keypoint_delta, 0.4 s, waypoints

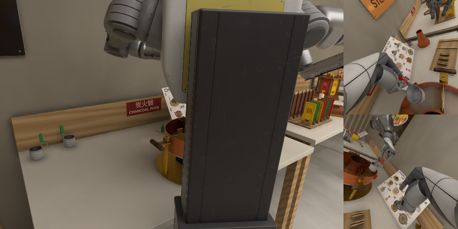R 436 256 1184, -42 90 8, -89 -43 16, 21, tips 14 25 134, 16 78 136, 7 47 80, -11 43 72. L 152 273 1082, 0 100 0, -17 0 -98, 0, tips 17 -39 134, 17 -63 135, 7 -49 68, -12 -46 60. Base. Camera 577, 1 34 94, 100 -3 0

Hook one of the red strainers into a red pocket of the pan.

R500500500496498501504502499t500501500i501499499m500501500r501500500 L494540502508500503506500494t505463481i508536480m500500501r500500500 B500500500
